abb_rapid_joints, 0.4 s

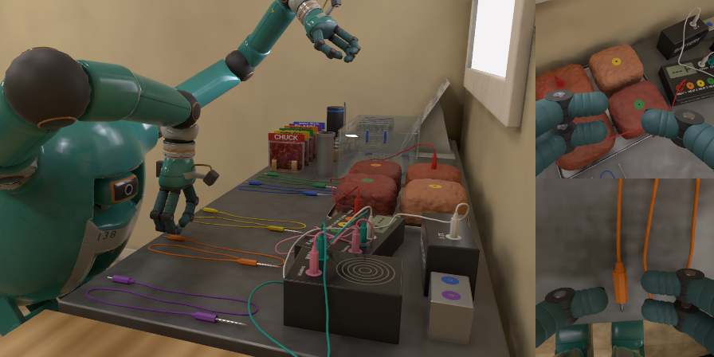R joints 136 60 -88 129 -68 80 4, 347 -81 27, -6 -5 -100, 2 -100 4, 22, tips 0 -20 130, 12 19 131, -12 19 131. L joints 145 92 -75 88 -72 76 -83, 598 289 349, 66 -35 -67, -47 -88 0, 22, tips 0 20 130, 12 -19 131, -12 -20 131. Torso joints 350. Base. Camera 803 -780 346, -34 90 -26, 94 35 -1
T_ROB_R: MoveAbsJ [136.4,59.6,-88.0,129.2,-68.3,79.6,4.0], vmax, fine, tool0;
T_ROB_R: g_MoveTo 22.3;
T_ROB_R: Set_thumb [0.0,-20.2,129.5];
T_ROB_R: Set_index [11.5,19.2,130.8];
T_ROB_R: Set_middle [-11.5,19.1,130.8];
T_ROB_L: MoveAbsJ [145.3,91.7,-74.5,88.4,-71.9,75.6,-83.2], vmax, fine, tool0;
T_ROB_L: g_MoveTo 22.4;
T_ROB_L: Set_thumb [0.0,20.1,129.6];
T_ROB_L: Set_index [11.5,-19.2,130.5];
T_ROB_L: Set_middle [-11.5,-19.6,130.9];
Set_torso [350.2];
Set_base [0.0,0.0,0.0];

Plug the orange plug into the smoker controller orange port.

T_ROB_R: MoveAbsJ [135.4,58.9,-88.7,129.8,-69.9,78.7,5.0], vmax, fine, tool0;
T_ROB_R: g_MoveTo 22.2;
T_ROB_R: Set_index [11.5,19.1,130.9];
T_ROB_R: Set_middle [-11.5,18.8,130.7];
T_ROB_L: g_MoveTo 21.9;
T_ROB_L: Set_thumb [0.0,20.6,129.4];
T_ROB_L: Set_index [11.5,-19.9,130.7];
T_ROB_L: Set_middle [-11.5,-19.2,130.3];
Set_base [-0.2,0.1,0.0];
